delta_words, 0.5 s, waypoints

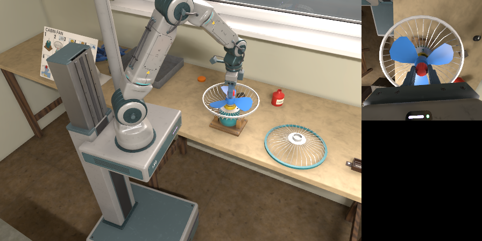R 186 789 1067, 0 100 0, 30 0 95, 31. Base. Camera 1753, -3 66 75, 100 5 0

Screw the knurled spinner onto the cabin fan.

R down 6 tipaway 0 close 31 B500500500
